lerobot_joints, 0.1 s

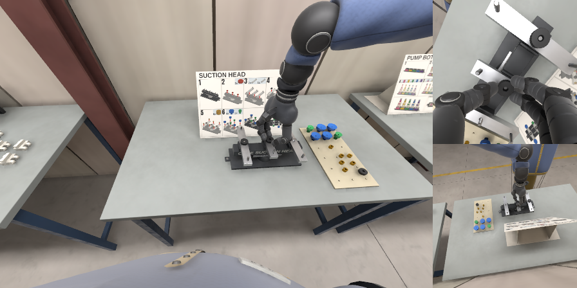R joints 121 36 -112 130 -72 17 140, 578 -133 129, 0 0 -100, 74 67 0, 19, tips 0 -23 176, 15 19 177, -15 19 178. Torso joints 614. Base. Camera 133 7 576, 65 11 -76, 16 -99 0
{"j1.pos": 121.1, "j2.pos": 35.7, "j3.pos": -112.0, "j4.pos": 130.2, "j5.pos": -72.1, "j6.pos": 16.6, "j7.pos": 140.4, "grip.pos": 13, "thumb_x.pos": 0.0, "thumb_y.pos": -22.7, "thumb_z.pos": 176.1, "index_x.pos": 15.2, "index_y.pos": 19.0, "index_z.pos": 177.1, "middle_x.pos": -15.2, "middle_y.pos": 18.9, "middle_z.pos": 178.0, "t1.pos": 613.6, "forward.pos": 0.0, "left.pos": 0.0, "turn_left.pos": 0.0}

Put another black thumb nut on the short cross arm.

{"j1.pos": 120.2, "j2.pos": 35.7, "j3.pos": -111.0, "j4.pos": 130.0, "j5.pos": -72.9, "j6.pos": 16.6, "j7.pos": 159.9, "grip.pos": 3, "thumb_x.pos": 0.0, "thumb_y.pos": -19.7, "thumb_z.pos": 175.1, "index_x.pos": 15.2, "index_y.pos": 17.0, "index_z.pos": 176.1, "middle_x.pos": -15.2, "middle_y.pos": 16.9, "middle_z.pos": 177.0, "t1.pos": 614.1, "forward.pos": -0.1, "left.pos": 0.0, "turn_left.pos": 0.0}
